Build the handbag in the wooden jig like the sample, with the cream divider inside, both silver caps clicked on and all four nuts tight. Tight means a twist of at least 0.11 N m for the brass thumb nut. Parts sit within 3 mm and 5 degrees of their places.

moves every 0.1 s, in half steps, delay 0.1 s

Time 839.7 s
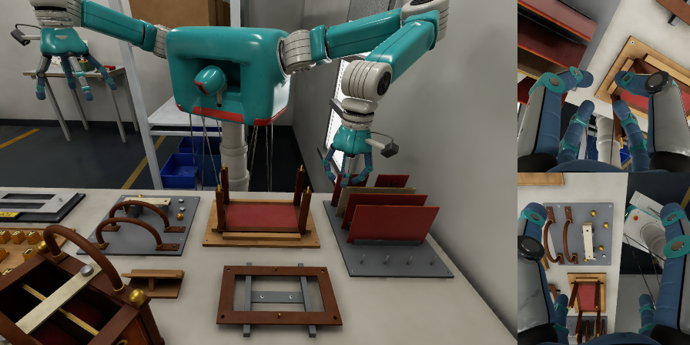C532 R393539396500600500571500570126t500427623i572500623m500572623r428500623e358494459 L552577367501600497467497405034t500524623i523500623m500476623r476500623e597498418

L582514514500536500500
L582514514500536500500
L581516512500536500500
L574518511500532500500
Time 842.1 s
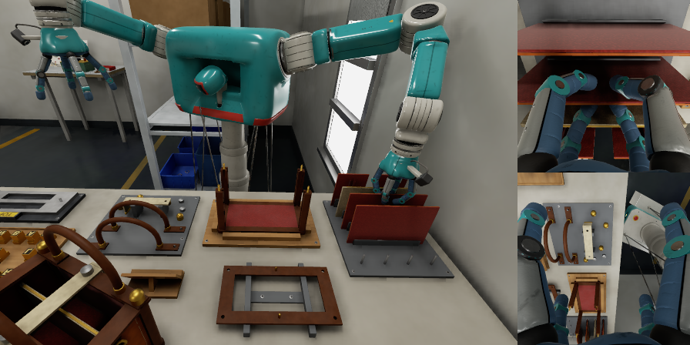C532 R393539396500600500571500570126t500427623i572500623m500572623r428500623e358494459 L583593370500600497429498429018t500516623i517500623m500484624r485500624e604502431

Lt500495500i495500500m500506500r506500500
Lt500495500i495500500m500506500r506500500
Lt500495500i495500500m500506499r507500499
Lt500500499i495500500m500502499r502500499
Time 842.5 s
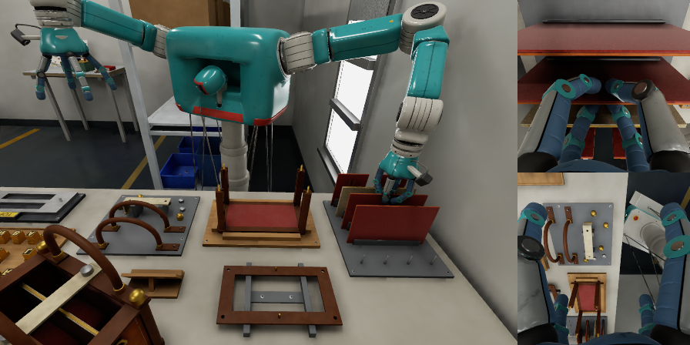C532 R393539396500600500571500570126t500427623i572500623m500572623r428500623e358494459 L583593370500600497429497429009t500511624i513500623m500489624r489500624e604502431

Lt500495497i494500497m500508496r509500496
Lt500487492i483500489m500518489r519500488
Lt500480488i475500481m500527481r528500479
L501490502t500480487i474500480m500528479r529500477
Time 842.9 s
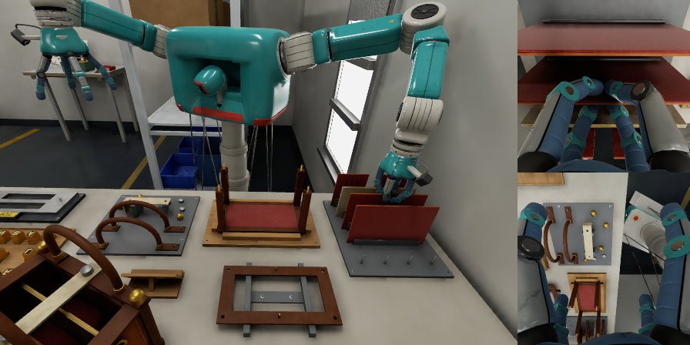C532 R393539396500600500571500570126t500427623i572500623m500572623r428500623e358494459 L583593370500600497429497429004t500509623i509500623m500491623r492500624e604502431

L501480502
L499464503r528500479
L499450503
L497452503
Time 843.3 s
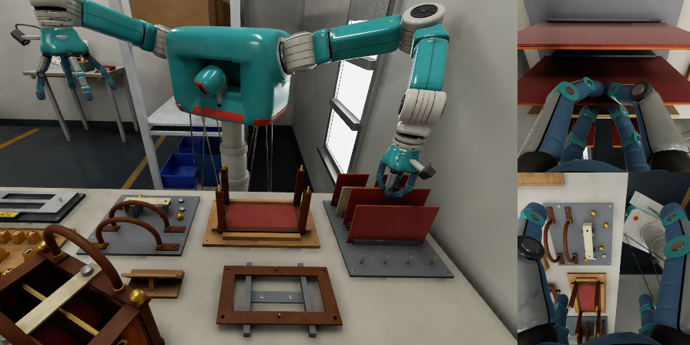C532 R393539396500600500571500570126t500427623i572500623m500572623r428500623e358494459 L583586371500600496429497429002t500508622i509500622m500492623r492500623e605502435

L493464503
L476470505
L455466510
L435460516
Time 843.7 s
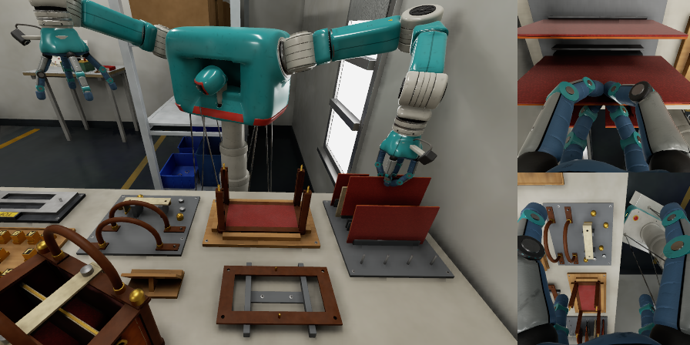C532 R393539396500600500571500570126t500427623i572500623m500572623r428500623e358494459 L579580371500600497429497429002t500508622i509500622m500492623r492500623e606502437

L422454519
L413450520502502499500
L413448520
L411448520
